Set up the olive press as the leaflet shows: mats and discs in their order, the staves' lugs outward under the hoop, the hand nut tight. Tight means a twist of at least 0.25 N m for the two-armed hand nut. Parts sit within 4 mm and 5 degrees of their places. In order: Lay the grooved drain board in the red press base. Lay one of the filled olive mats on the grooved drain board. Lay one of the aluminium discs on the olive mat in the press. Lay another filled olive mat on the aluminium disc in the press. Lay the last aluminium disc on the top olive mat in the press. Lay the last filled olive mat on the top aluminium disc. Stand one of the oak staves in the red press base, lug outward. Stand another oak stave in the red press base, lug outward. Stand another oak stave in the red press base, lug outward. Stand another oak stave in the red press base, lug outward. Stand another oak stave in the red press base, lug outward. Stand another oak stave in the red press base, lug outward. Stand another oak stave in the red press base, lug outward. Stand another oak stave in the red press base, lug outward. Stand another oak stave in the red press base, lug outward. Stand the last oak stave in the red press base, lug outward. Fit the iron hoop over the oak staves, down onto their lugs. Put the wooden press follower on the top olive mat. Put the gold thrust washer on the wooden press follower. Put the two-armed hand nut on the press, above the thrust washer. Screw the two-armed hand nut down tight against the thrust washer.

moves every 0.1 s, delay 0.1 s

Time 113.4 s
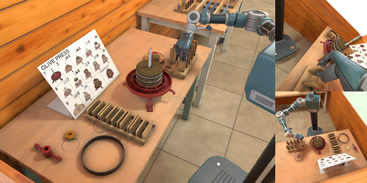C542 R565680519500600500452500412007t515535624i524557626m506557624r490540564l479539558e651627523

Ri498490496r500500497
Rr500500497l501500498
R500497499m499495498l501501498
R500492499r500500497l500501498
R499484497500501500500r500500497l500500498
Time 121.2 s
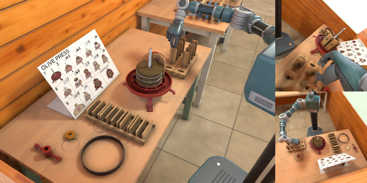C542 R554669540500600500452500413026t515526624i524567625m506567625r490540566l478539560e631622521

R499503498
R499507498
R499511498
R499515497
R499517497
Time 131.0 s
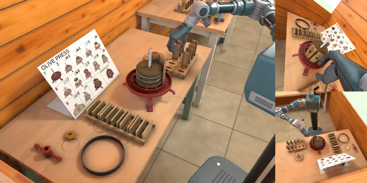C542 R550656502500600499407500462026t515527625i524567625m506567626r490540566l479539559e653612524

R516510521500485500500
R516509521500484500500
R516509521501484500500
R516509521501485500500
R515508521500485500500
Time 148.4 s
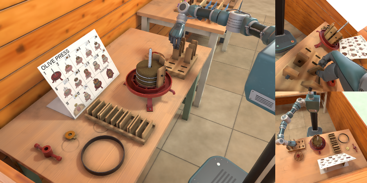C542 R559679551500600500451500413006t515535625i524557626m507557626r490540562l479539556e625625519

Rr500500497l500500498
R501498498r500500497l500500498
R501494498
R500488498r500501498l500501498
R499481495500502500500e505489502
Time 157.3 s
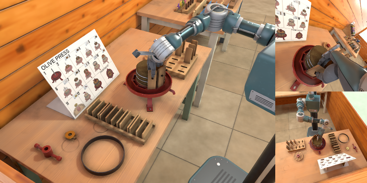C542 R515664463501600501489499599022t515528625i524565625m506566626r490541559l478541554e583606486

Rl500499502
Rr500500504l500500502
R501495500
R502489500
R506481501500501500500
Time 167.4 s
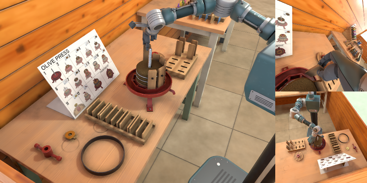C542 R510655505500600501488499599006t515537624i524559625m506559625r489543556l478541551e594593496

R502505486
R501508491501500500500
R501509495
R500509497t501513495i498492497
R500507499
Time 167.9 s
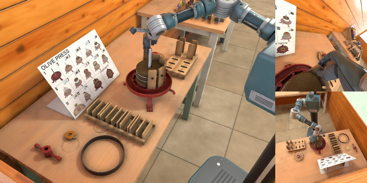C542 R510658500499600503488497599006t515537624i524559625m506558625r489543556l478541551e593595496

R500505499
R501502499
hold
hold
hold
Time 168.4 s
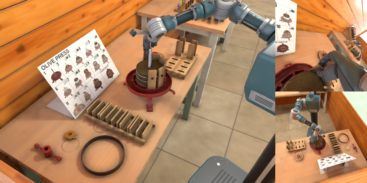C542 R510660501499600503488497599006t515537624i523558625m506558625r489543556l478541551e593596496

R500503499
R500506499
R500507499
R500506499t501510497i500495498m499495498
Rt500503499i500498499m500498499
R501501498t500499500i500501500m500501500
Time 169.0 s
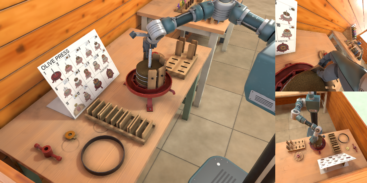C542 R510663501499600503488497599007t515536624i524558625m506558625r489543556l478541551e592597496

Rt500499500i499501500
Rt500499500i499502500m500502500
Rt500498500i500503500m500503500
R500500499t500494500i500506500m500506500r500499501l500499501
Ri501505500m500504500r501497503l501498503
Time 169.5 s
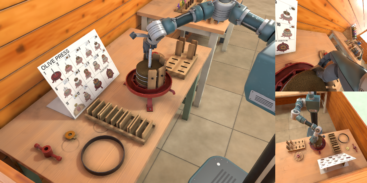C542 R510663500499600503488497599012t514534624i523561625m506561625r489543556l478541551e593597496

Rm500503500r500498506l501498505
hold
R501499499t501499500r500500503
R501494499r500500502l500500502
R501488500r500500502
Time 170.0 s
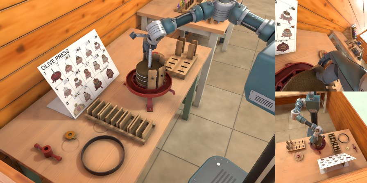C542 R510663501499600503488497599021t515529624i524565625m506565625r490540562l479539556e593597496

R504481503500501500500r500500502l500500502
R508477508500503500500t500498500i500502500m500502500r500500502e508486503
R514477515500505500500r500500502l501500502
R519481522500506500500t500498500r500500502
R524490528499508500500
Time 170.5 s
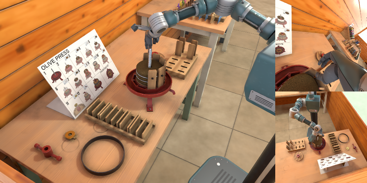C542 R514653505499600503492497600025t515527624i524567625m506567625r490540565l479539559e598591499

R527499531499509500500r500500501
R529506532500510500500e520502517
R529508532500510499500e520501515
R528509531500510500500e519503514
R528510531500509500500e519505514
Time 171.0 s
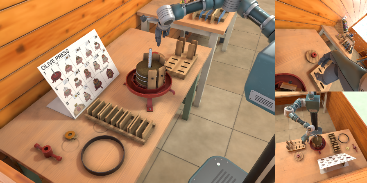C542 R530655524499600501511499599026t515526624i524567625m506567625r490540566l479539559e610591508

R528511532500509500500
R528511532500510499500
R528511531500510499500
R528510531500510500500
R528510531500510500500e517505509
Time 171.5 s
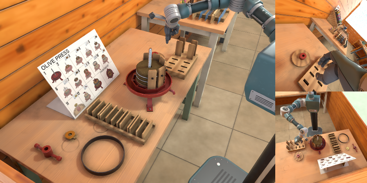C542 R544660539499600501526499596026t515526624i524567625m506567625r490540566l479539559e620595515

R528510531500510500500
R528509531500509499500
R528510531500509499500
R525511528500509500500
R521511523500508500500
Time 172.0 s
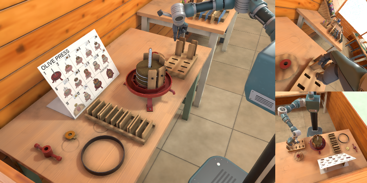C542 R560667557500600500544500590026t515526624i524567625m506567625r490540566l479539559e629599519

R514508515500505500500e504504502
R509505509500503500500
R504502503
hold
hold
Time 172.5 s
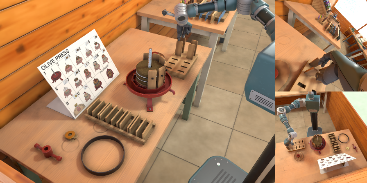C542 R565669562500600500549500587026t515526624i524567625m506567625r490540566l479539559e631600520

hold
R500501499
R501503499
R501507500
R502512500
R501517499
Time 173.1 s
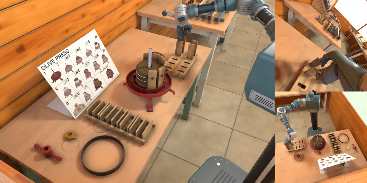C542 R565672563500600500549500587026t515526624i524567625m506567625r490540566l479539559e630602520

R501518499
R500515499500499500500
R500510499
R500505498
hold
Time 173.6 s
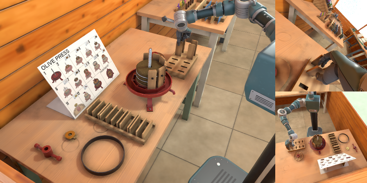C542 R565680563500600500548500588026t515526624i524567625m506567625r490540566l479539559e630606520

hold
Rt500503500i500498500m500497500
Rt500505500i500496500m500495500
Ri500496500
Rt500504500i500496500m500495500
Rt500504500i500496500m500495500
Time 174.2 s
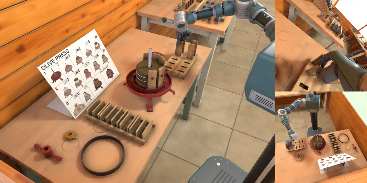C542 R565680563500600500548500588016t515531624i524563625m506562625r490540566l479539559e630606520

Rt500504500i500496500m500495500
Rt500504500i500495500m500495500
Rt500504500i500495500m500495500
Rt500499500i500495500m500500499
Rm500501499
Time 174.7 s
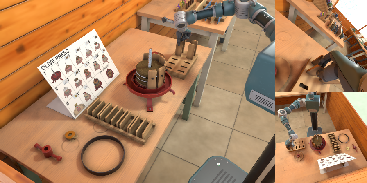C542 R565680563500600500548500588008t515534625i524558626m507557626r490540566l479539559e630606520

Rt500508498i499498499m500496498
Rt501515496i499497498m499493498r500500497l500500498
Rt502518494i499496497m499492497
R500498499i499494498r500500497l501500497
R500494499t501515495m500492497r500500497l501501497
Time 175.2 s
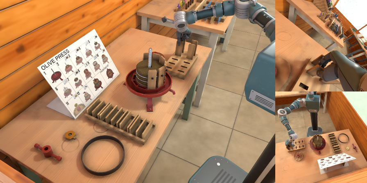C542 R565680563500600500548500588006t515536624i524557625m506557625r490540563l479539558e630606520

R499487498i498493498
R496480495501498500500r500500497l500500498
R491476491501496500500m499492496r500500497l500500498e498486497
R484476485500492500500
R478479479500489500500r500501497l500501498
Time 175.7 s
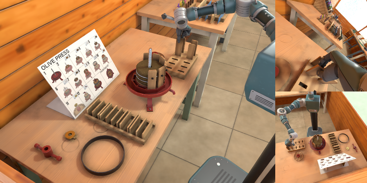C542 R563672561500600500545500590006t515535624i523557625m507556625r490540559l479540554e629600519

R474485475500487500500
R472489474500485500500
R470491473500485500500r500501499l500501498e486494493
R470491473500485500500e485495493
R470491472500485500500e485496493
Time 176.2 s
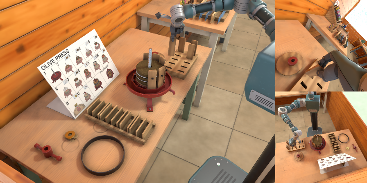C542 R546664547500600500518500598006t515535624i523557625m506556625r490541557l478541551e623597516

R471492472500485500500r499501499e485498493
R471491473500485501500e485496492
R470491473500485501500
R470490472500485500500
R470491472500485500500
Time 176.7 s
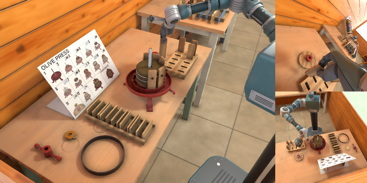C542 R532661535500600500493500600006t515535624i523557625m506556625r490542556l478542551e615595512

R471491473500484500500
R471492473500484500500e484499490
R470491473500485501500e483497488
R470491472500485501500
R471492472500485500500
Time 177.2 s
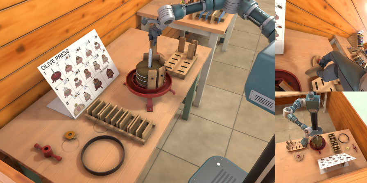C542 R516656522500600500466500594006t515535624i523557625m506556625r490542556l478542551e606594507

R471493472500485500500
R471494472500485501500
R473496471500485501500e482502486
R476498472500486500500
R479500475500488500500
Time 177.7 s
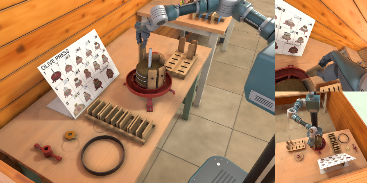C542 R501654508500600500442500581006t515535624i523557625m506556625r490542556l478542551e597595500

R486501481500491501500
R492501487500495501500
R497500493500498500500
R499500497500499500500
hold
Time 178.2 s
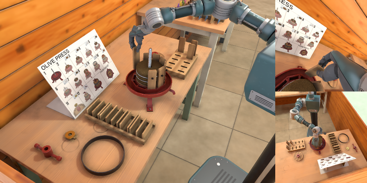C542 R495654501500600500433500574006t515535624i523557625m506556625r490542556l478542551e594597497

R501499499
Rt500514495i500494498m499491496r500501500
R503500496500499501500
R505501493500498501500
R508502489501496501500
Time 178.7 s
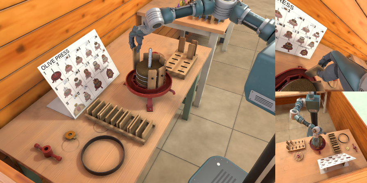C542 R496654500499600500432499573006t515535624i524557625m506556625r490543556l478542551e595596499

R510503487501495501500
R509505489500496501500
R506507493
R502509497500499500500
R500509498e498502499
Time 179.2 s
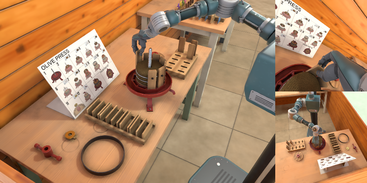C542 R500657496498600501428498569006t515535624i524557625m506556625r490543556l478542551e598597501

R500508499
R500505499
hold
hold
hold
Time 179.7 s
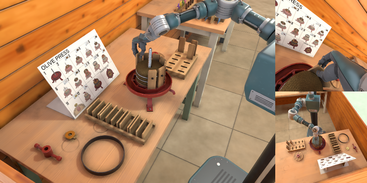C542 R499660496498600501427498569006t515535624i524557625m506556625r490543556l478542551e598597501

R501503498
R501506498
R500507499
R500506499t500511497i499496499m500494497
R500504498t500504499i500499500m500498499
Rt500499500i500501500m500501500
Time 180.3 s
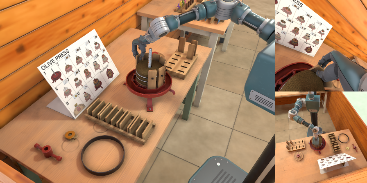C542 R499663496498600501428498569007t515534625i524557626m506556625r490543556l478542551e597599501

Rt500499500m500501500
Rt500498500i500502500m500502500
Rt500498500i500503500m500502500
Rt500495500i500506500m500507500r500499501l500499501
Ri500506500m500507500r500500503
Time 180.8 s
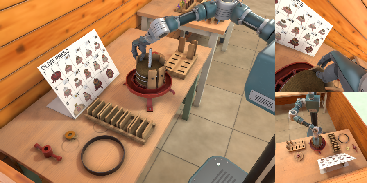C542 R499663496498600501427498569014t515531625i524561625m506560625r490543556l478541551e597599501

Rr500499504l501498505
Rr500497504l501499504
Rr500498506
Ri499500500l500500505
R501499499
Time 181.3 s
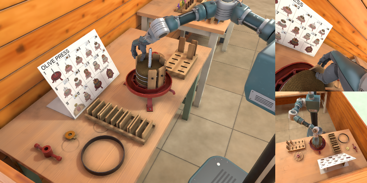C542 R499663496498600501427498569022t515528625i524565626m506565625r490540564l478539557e597599501

R501494499r500500502l501499503
R501487500t500499500i500502500m500502500
R505480504500503500500r500500501
R511476509500506500500
R519477515500509500500e514485507
